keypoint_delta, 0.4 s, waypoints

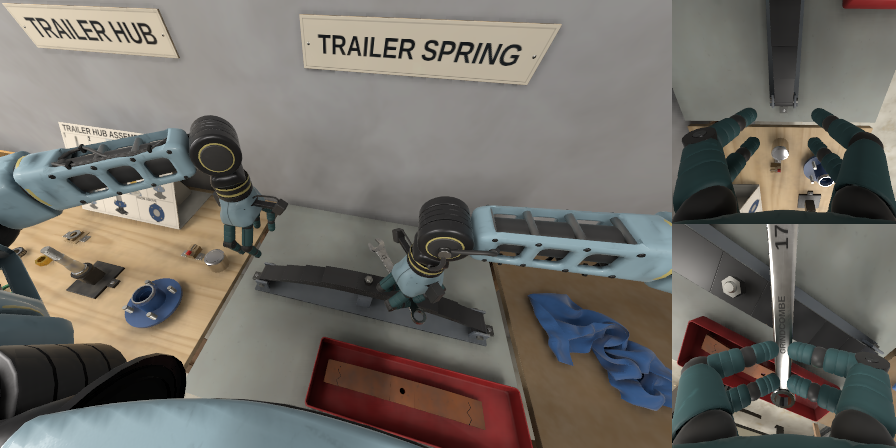R 146 456 190, 0 100 -1, 95 1 32, 7, tips 19 -12 110, 19 11 108, -19 10 107, -19 -12 109. L -175 396 300, 0 100 0, -23 0 -97, 56, tips 19 36 131, 19 -36 131, -19 -36 131, -19 36 131. Base. Camera 607, 0 76 65, 100 0 0

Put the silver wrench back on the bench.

R576508645510500499489499509t500508493i500491495m500490493r500511492 L500500500499500496501500505t500501500i500500500m500500500r500500500
